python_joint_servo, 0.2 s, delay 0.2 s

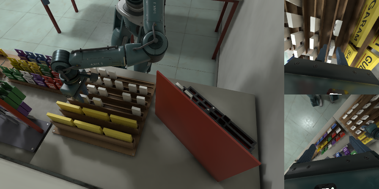R joints 114 9 -89 85 -67 97 -103, 416 26 374, 0 0 -100, 0 100 0, 110. L joints 53 47 -57 88 66 -93 -25, 495 296 82, -1 0 -100, 84 54 -1, 30. Torso joints 444. Base. Camera 548 776 695, -33 -44 -84, -76 65 -4
right.servo_j([1.992, 0.164, -1.550, 1.481, -1.163, 1.692, -1.795])
right.gripper.move(0.110)
left.servo_j([0.926, 0.821, -1.003, 1.530, 1.152, -1.617, -0.429])
left.gripper.move(0.030)
torso.move(0.444)
base.move(0.000, 0.000, 0.000)

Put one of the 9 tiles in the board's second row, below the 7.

left.gripper.move(0.000)
